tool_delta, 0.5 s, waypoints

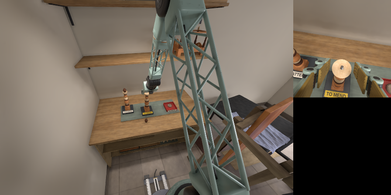R 4 629 861, -14 77 62, 98 0 22, 68. Base. Camera 934, 0 63 78, 100 0 0

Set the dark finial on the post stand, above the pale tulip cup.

R474500471500500500500 B500500500
